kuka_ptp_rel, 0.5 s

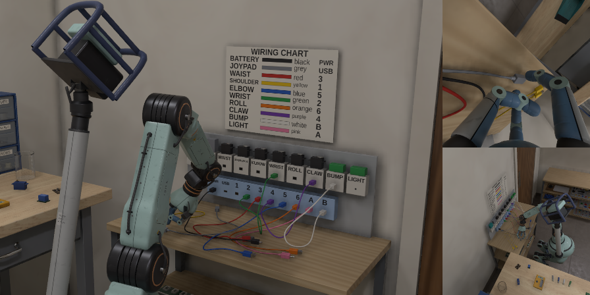R joints -11 1 118 36 54 -113, 362 201 22, -10 51 -85, -15 84 52, 38, tips 0 28 102, 23 13 147, -23 13 146. Torso joints 48. Base. Camera -942 -800 652, 83 51 -22, 53 -85 1

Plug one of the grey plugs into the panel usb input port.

PTP_REL {A1 0.05, A2 0.93, A3 0.50, A4 0.64, A5 -1.12, A6 -1.11}
GRIP(38.4)
